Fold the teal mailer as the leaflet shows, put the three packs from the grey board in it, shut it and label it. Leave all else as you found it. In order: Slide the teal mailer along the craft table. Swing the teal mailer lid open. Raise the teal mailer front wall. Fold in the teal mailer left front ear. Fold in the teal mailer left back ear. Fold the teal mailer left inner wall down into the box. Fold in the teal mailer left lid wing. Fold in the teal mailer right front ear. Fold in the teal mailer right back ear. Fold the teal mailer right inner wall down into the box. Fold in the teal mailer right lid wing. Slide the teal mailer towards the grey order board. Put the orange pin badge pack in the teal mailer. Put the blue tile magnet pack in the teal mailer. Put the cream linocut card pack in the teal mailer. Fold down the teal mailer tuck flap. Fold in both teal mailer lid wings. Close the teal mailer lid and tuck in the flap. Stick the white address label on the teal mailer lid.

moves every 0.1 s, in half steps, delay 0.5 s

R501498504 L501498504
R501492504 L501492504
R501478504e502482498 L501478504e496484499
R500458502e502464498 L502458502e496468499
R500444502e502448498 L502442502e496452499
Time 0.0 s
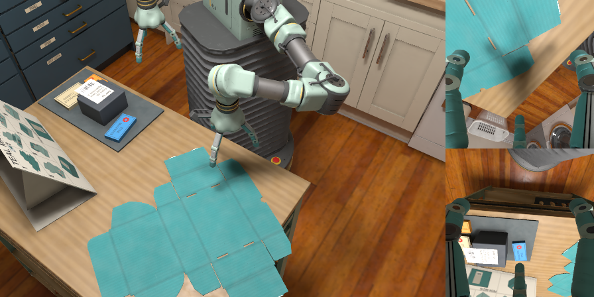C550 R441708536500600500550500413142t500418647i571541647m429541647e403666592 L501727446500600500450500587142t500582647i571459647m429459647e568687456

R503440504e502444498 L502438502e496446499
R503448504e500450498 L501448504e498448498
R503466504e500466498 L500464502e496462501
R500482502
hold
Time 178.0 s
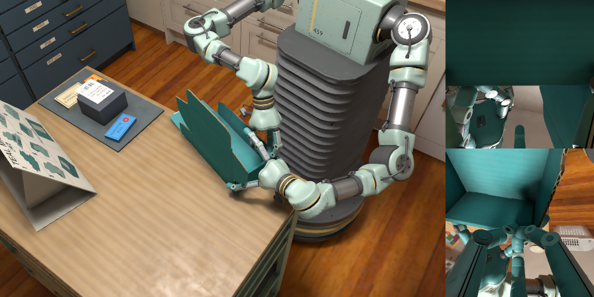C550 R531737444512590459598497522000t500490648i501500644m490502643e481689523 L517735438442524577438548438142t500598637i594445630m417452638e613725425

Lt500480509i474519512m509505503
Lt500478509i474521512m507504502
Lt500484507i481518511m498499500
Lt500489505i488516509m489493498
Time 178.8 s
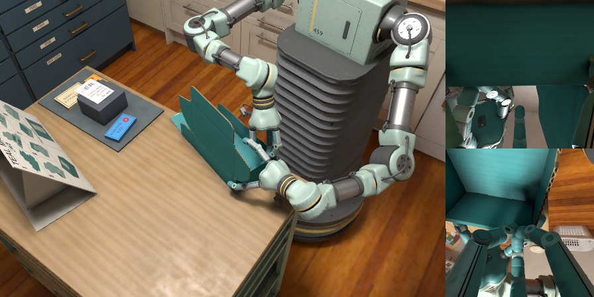C550 R531737444512590459598497522000t500490648i501500644m490502643e480688523 L517736438441525577438547438142t500592640i581448636m450471650e613725425

Lt500495503i495506505m492495496
Lt500495503i495505504m494496497
Rt500507496i501501499m514498495 Lm497498498
R498528502t500503498m507500498 Lt500492504i490508507m503502501
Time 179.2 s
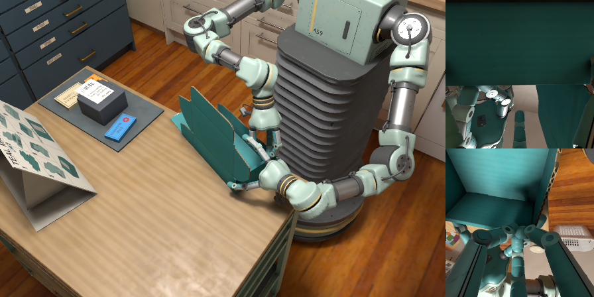C550 R531737444512590459598497522000t500490648i501500644m490502643e481688523 L517735438442525577438548438142t500595638i585449635m433461646e613725425

R496512503t500499500i500501500m499500500
R480496513513500504500t500497500i500501501m497501501 Lm503502502
R453486529519500507500t500496500i502502501m495501501
R425480543528498510500t500495500i504503501m495502501 L501496506500498500500i490509508m501501501
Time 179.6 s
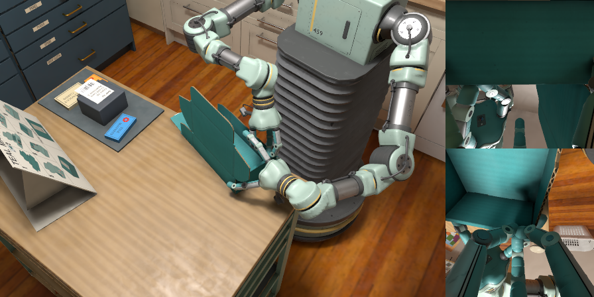C550 R531737444512590459598497522000t500490648i501500644m490502643e481689523 L517735438442525577438548438142t500596638i587449635m423456642e613725425

R407476555532498512500t500492500i511507502m492505502 L505496507500494500500t500493504i490510508m502501501
R397478560536496511500i512507502m494506502 L508496511500490500500i489511508m504502501
R392482563538496513500t500497499i510506502m497505502 L510498511500488500500t500491505i488512508m504502502
R389486562540496513500m501502502 L509498509500488500500m505503502
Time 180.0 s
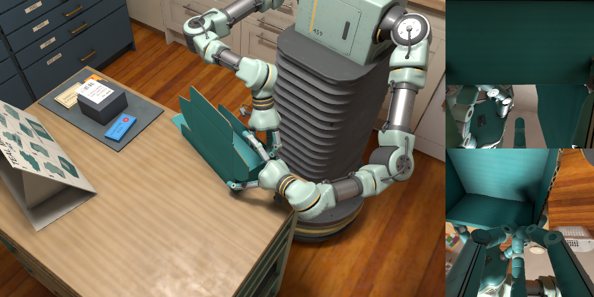C550 R530737444512592462598497522003t500487648i503501644m488503643e480686523 L517735438442524578438548438142t500594639i585449635m426458643e613725425

R389488562540496513500t500501499i503501501 L509498507500486500500t500489505i488513508m505503502e520522513
R404510553534496510500m502500501 L509498507500486500500i487514509m505503502
R429544542523498507500 L509498509500486500500t499490505i489513508m501501501
R457578528515498504500 L507498509500490500500t499492504i491512507m498499499
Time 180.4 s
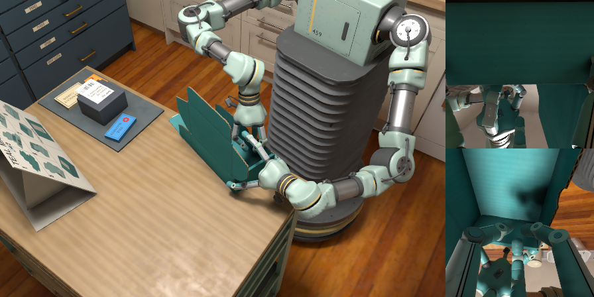C550 R515735453506597478597499522020t500480648i512507645m481508645e476677527 L517735439440524576440548437142t500594639i584449636m429459644e616727426

R478602517 Lt499493504i492512506m496498498
R491588509 Lt499493504i494511506m495497498
R499558506500500502500 Lt499494503i495510505m495497498
Lt499495503i496508504m494496497
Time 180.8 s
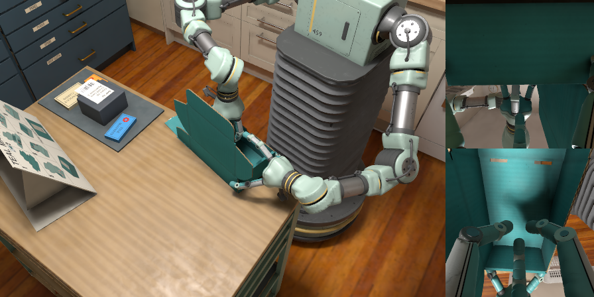C550 R498734462501600498597500525022t500481646i516509646m483509646e474670530 L518735440434524571444549432142t500593639i583449637m434462647e621731428

Lt499495503i497506504m494496497
Lt499496502
Lt499495503
Lt499492504i491509507m503502502
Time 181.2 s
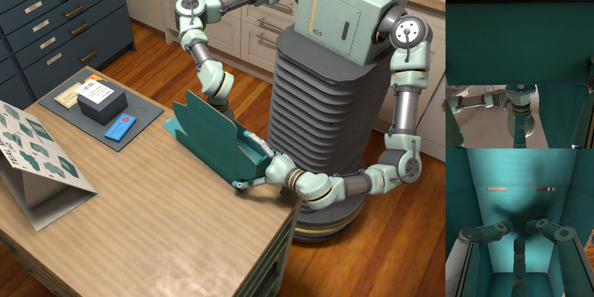C550 R494749465500600503597500525022t500481646i516509646m483509646e475678530 L519735440432524569447549431142t500595639i584449636m430460645e622732429

R500498502 L500496502t499484507i479517511m517510506
L501496504t499476509i469523513m527516508
L501494506t499476509i469523513m526515506
Lt499472510i469527513m522513504
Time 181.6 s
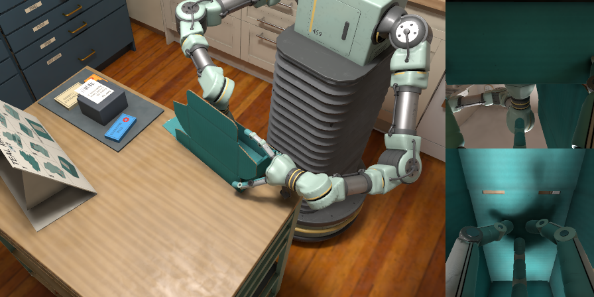C550 R494751465499600503597500525022t500481646i516509646m483509646e475679530 L519735440432524569447548431142t500595639i586449636m424456642e622732429

Lt499478509i480526512m506504502
Lt499484507i489523509m492496500
Lt498489506i495521508m483490498
Lt498491504i496518507m481489496
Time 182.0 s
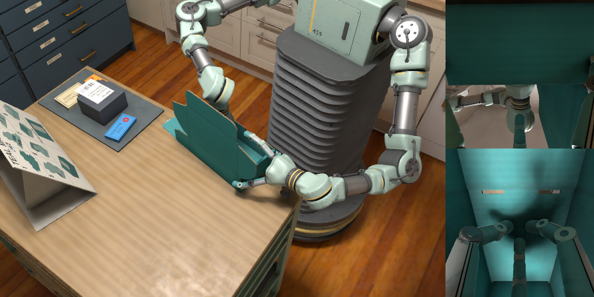C550 R494751465499600503597500525022t500481646i516509646m483509646e475679530 L519735440432524569447549431142t500592640i579448637m442466649e622732429

R500500502 Lt499493503i493507505m490494497
R493508507496500499500 Lt500496502i495502503m504502501
R487518510494500497500 Lt500499500i496499501m512507503
R487526512 Lt500501499i499499499m509506503
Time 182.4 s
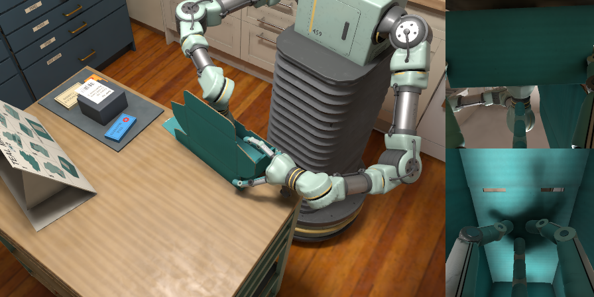C550 R494751465499600503597500525022t500481646i516509646m483509646e475679530 L519735441432524569447549431142t500592641i579446637m449471651e622732429

R491528507 Lt500502498i501499498m504502502
R497522505 Lt500503497i503498498m498499501
L504496499t500508493i512497493m477486491
L516494484t500515487i512499493m464479481
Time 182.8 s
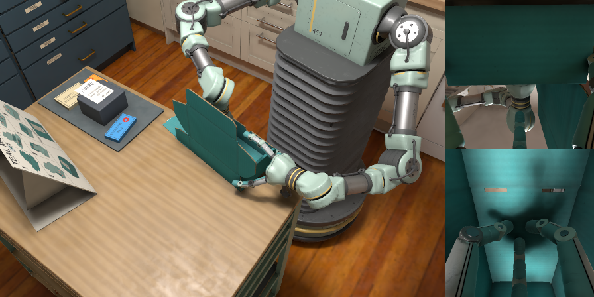C550 R493752465499600502597500525022t500481646i516509646m483509646e474680531 L519735441432524569447549431142t500594640i582446636m442466650e622732429

Rt500503499i496498498m505497498 L532488467t500513489i509501495m465480479
Rt500506497i491495496m509495496 L553476446t500507494i504502498m477487483
Rt500509496i488493494m513493494 L564466437m489494491
Rt500508497i489494495m510493495 L554470448t500502499m495497496
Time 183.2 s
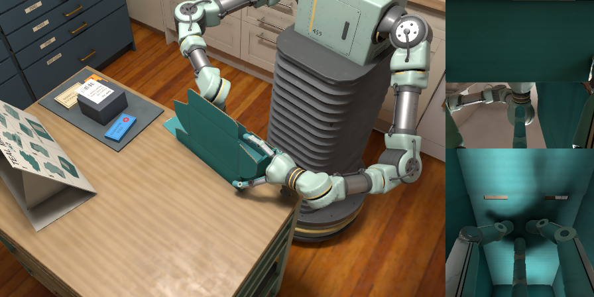C550 R493754466500600499597500525022t500481646i516509646m483510646e473682533 L519735441432524569447548431142t500597637i584444634m444468652e622732429

Ri494496497m506496497 Lt500501499m497498498
Rt500491505i510506505m490506505
Rt500488507 L504494499
Rt500487507
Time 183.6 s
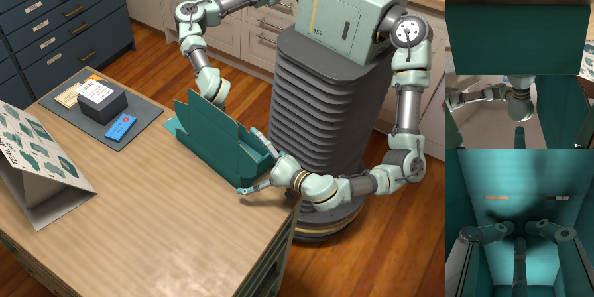C550 R492754466500600499597501525012t500484644i512507644m489507644e473682533 L524733435432524569447549431142t500608628i593445630m408447632e627729426

Rt500486507i508505505m491506505
Rt500486506i508505504m492506504
Rt500485506i508505504m491506504
Rt500485506i508506504m491506504 L496498503
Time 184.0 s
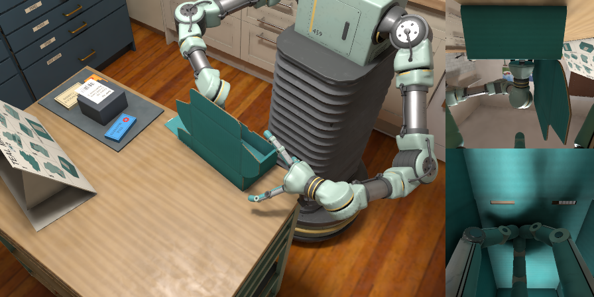C550 R492754466500600499597501525006t500488643i510505643m490505643e473682533 L529730430432524569447549431142t500608627i594446630m404445629e630727424

Rt500484506i508506504 L496498503
Rt500484506i508506504m491505504
Rt500483505i508506504
Ri508506504 L498500500
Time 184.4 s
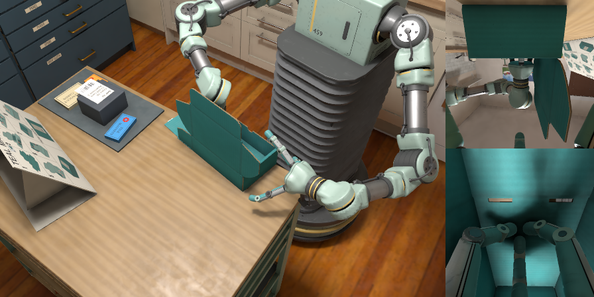C550 R493754466500600499597500525013t500486645i513507645m487507645e473682533 L530730430432524569447549431142t500608627i594446630m404445629e630726424

R499518506t500484505
Rt500485504m493504503
Ri508506503m493504503 L498498502
R499520506t500486504
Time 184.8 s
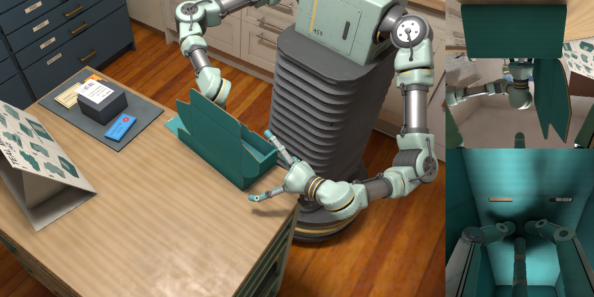C550 R493753466500600499597500525019t500483646i516509646m484510646e473682532 L529730430432524569447549431142t500608627i594446630m404445629e629726424

hold
R499522506t500488504m493503503
Rt500489504
hold
Rt500490503
Rt500491503i507505503
Rm494502503
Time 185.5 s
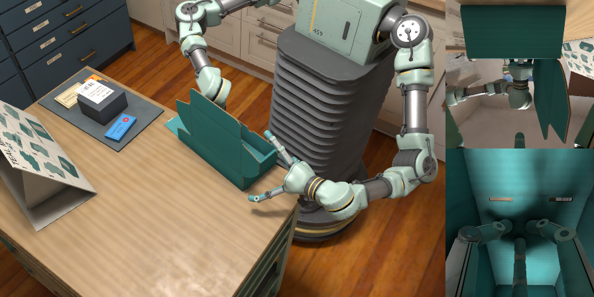C550 R493753465500600499597500525024t500479647i517510647m483510647e473682532 L529730430432524569447549431142t500608627i594446630m404445629e629726424

Rt500492503i507504503
hold
Rt500493503 Lt500497503i498501502m504502503
Lt500489510i491506508m511506509
Rt500494502 Lt500479516i482511514m519511515
Rm494501502 Lt500477516i479512515m521512515
Rt500495502
hold
Rt500496502i507503503
hold
Rm494500502 L500498500t500495500i495503500m505503500
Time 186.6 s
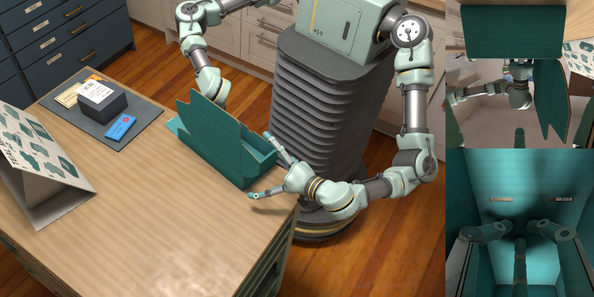C550 R492753465500600499597500525024t500479647i517510647m483510647e473682533 L529730430432524569447549431142t500591642i580454641m420454641e629726424

Rt500497502 L510496485497500496500t500488500i489507500m511506500
L522494467493500495500m510506500
L532492453491500491500t500490500i490506500m509505500
Rt500497501i506502503 L535492449488502489500t500493500i490506500m509505500
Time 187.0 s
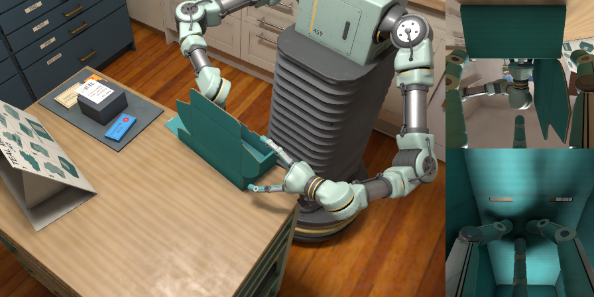C550 R492753465500600499597500525024t500480647i517510647m483511647e473682532 L529730430432524569447549431142t500582647i572458646m428459647e629726424

Rm495499502 L535492447488502489500t500494500i489506500m509506500
Rt500498501 L533492445488502489500t500495500i490506500m509505500
Ri506502503m495499502 L522490442488502489500t500494500i490506500m509505500
L510488442488502487500t500493500i489506500m510505500
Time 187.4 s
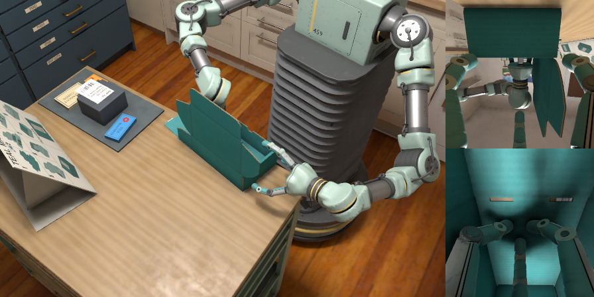C550 R492753465500600499597501525024t500480647i517511647m483511647e473682532 L533729425433528568448548429121t500569647i559466647m441466647e631724422

Rt500499501i506501503 L492488445488502487500t500492500i489506500m510506500
Rm495498502 L477488449488502487500t500492500i489506500m510506500
L464488455488502489500t500491500i490506500m510506500
L458488457488502489500t500491500i490506500m510506500
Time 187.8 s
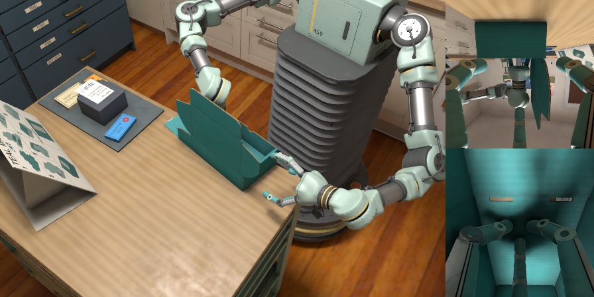C550 R492753465500600499597500525024t500480647i517510647m483510647e473682532 L537729417435535567450546427102t500563647i548472647m450471647e632717418

Rm495498501 L454488460488502489500t500492500i490506500m511506500
R499520508t500500501 L454488460488500489500t500489500i490506500m511506500
Rt500501500 L454486460488500489500t500488500i495502500m510506500
Rm496498501 L453488464488500489500t500488500i496502500m505503500
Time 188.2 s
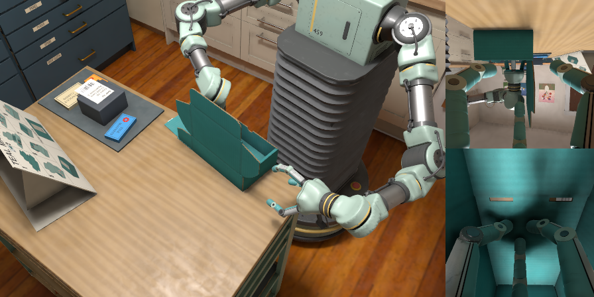C550 R492753465500600499597500525024t500480647i517510647m483510647e473682532 L535728408438543566452545425077t500553647i536479647m461478647e626709414

Rm497499501 L452486472488502489500t500487500i498501500m504502500
Ri506500502 L450488487491502491500t500496499i494504498m506503498
L452488503493500493500t500488496i482510493m518510492
Rt500501499m498499500 L454492518t500497499i498501499m502502499
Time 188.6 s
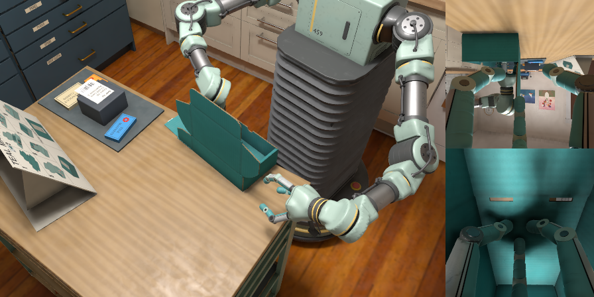C550 R492753465500600499597500525024t500480647i517511647m482509647e473681532 L528726401441550564453543423051t500540647i525486647m474484647e614701413

Ri506499502 L459494528t500489497i491505496m509506496
Rm499499500 L460494534498500498500t500501502i509495504m490495504
R501520506 L463494537
Rm500500501 L463494537
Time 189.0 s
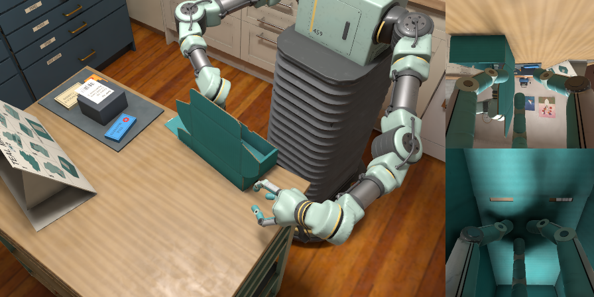C550 R492753465500600499597500525024t500480647i517511647m482509647e473681533 L521725398444556562455542421033t500529646i519489645m481489645e601692414

R499520506 L463494539
Rt500501500 L469494537i502499500
Rm501501501 L497496539500498500500e520534501
L530498540500496500500
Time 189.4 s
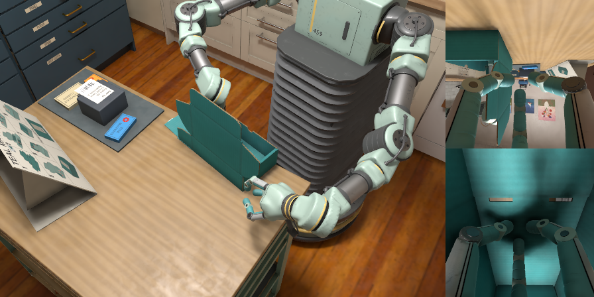C550 R493753466500600500597500525023t500480646i517510646m481509646e473682533 L514724402445557561455541421029t500524646i519489646m481489645e598693415

L556498543500492500500
Rm501501501 L565498546500488502500
Rm502501501 L562496554500484502500
Rm502502501 L553498563500482500500
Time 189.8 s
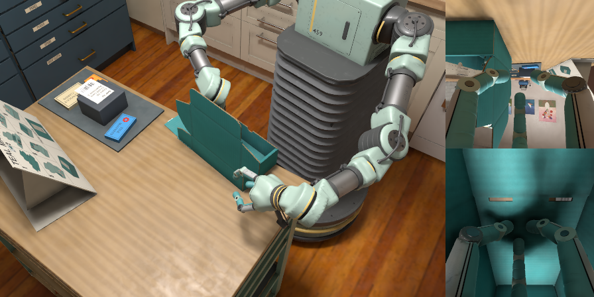C550 R493753465501600500597500525023t500481646i517510646m482509647e473682532 L510724408445558560456541420037t500526646i523487647m477487647e597695416

L542496573500480500500
L531498579502478500500
Ri504500503m501503501 L514498585502476500500m501496500
L495498585502474500500m500495501
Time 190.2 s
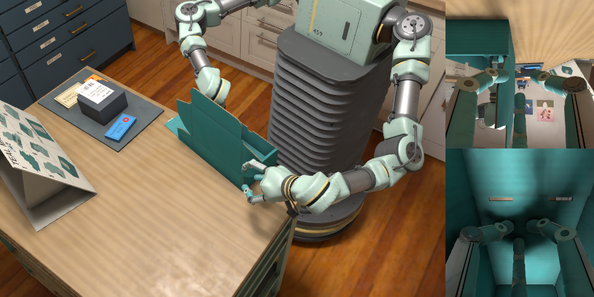C550 R493753465501600500597500525022t500481646i517510647m483508647e473682532 L519724414441557557460541418036t500526646i523488646m477487647e613705414

Ri503500503 L477498584500474500500m499494501
L467498571500478502500m499493501e487540522
Ri502500502 L484498530500490502500m499492502e489520512
Rm501503500 L510498486500504500500m498492502
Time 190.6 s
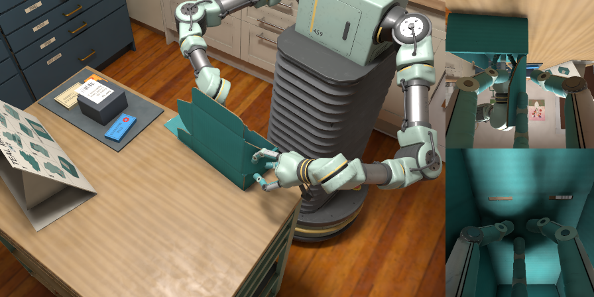C550 R493753465501600500597499525022t500481646i519509647m484509647e473682532 L524724424435557549471541414035t500526646i523487646m477492646e625713416

L540500464500514500500m497493502
Ri502500502m501503500 L557498472500516500500
Rt500499500 L568498507500512500500m497497501
L567500535m497499501
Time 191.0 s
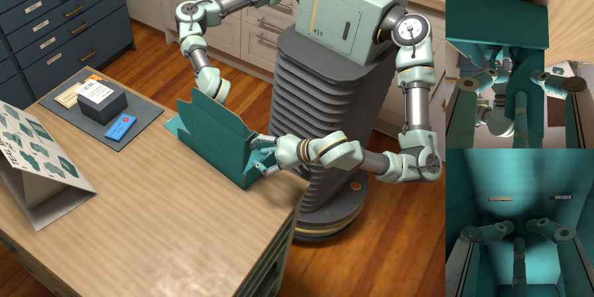C550 R493753466501600500597499525022t500481646i518509647m483509647e473682532 L521723435429557541482541411035t500526646i523487646m479489645e626719419

L550498542m498500500
Lm500503500
Lm501504499
Rt500500501 L501500504
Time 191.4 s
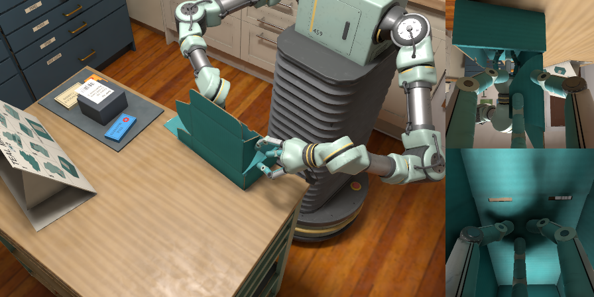C550 R493753466501600500597499525022t500481646i517510647m484510646e474682532 L529724430432557546476541412038t500526646i523487646m477483647e632717418

hold
Lm501501500
Rt500499501i502500502m500502501
R501518504t500494501i506502502m496504501 Lt500496500i497502500m504502500
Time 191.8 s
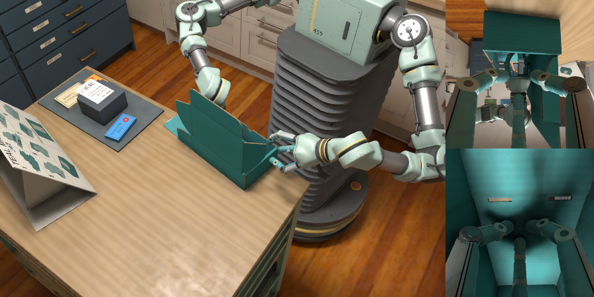C550 R493753466501600500597499525022t500481646i517509647m484510646e474682532 L535723435432557546475541412038t500526647i523487646m476486647e638718419

R501502506t500484501i515507502m487509501 Lt500495500i496502500m505503500
R503478508t500472500i525513501m477514500 Lt500495500
R503436508t500463499i536520499m467520499 Lt500496500i496502500m504503500
R503392508t500458495i541524495m464520496 L501496506498502498500t500497499i496502499m504503498
R501358510496500499500t500462494i525515497m475513498 L498496516490504489500t500490496i488507494m513507494
R499358520493498495500t500475496i512508499m486506500 L493498525481506476500t500498499i497502499m503502499
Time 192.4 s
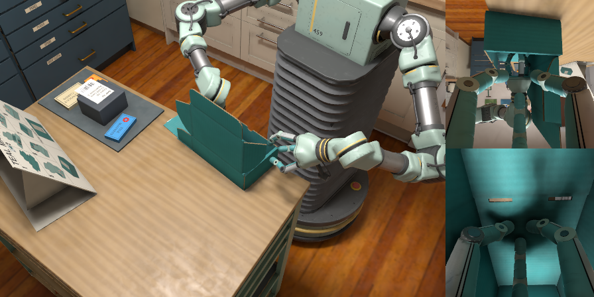C550 R492753466500600500597500525022t500481646i517510646m484511646e474682532 L535724435432557546475541412034t500524647i522487646m478487647e638718419

R488392544484498484500t500494501i500501502m496501502 L488500532473506467500t500494498i493504497m508504497
R477438570476498473500t500507504 L485502536469508464500t500505502i505497503m494497503
R470476591469498466500t500511504i498499501m501499501 L485502536469508462500t500504502
R469496599465498462500 L485502538469508462500i505497503
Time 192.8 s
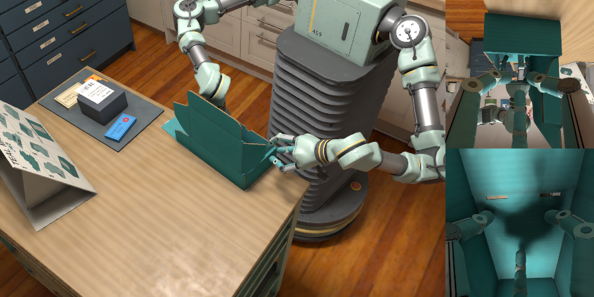C550 R493744466500600500597500525106t500438645i554530646m450531646e472673534 L535724435433558547474541412023t500519646i517490646m483491646e638717418

R469502601463498463500t500504501 L485502536469508462500
R471506601462498461500 L487504536469508462500
R471506601464500460500 L487504536469508462500
R473506597467500464500 L489504536469508462500
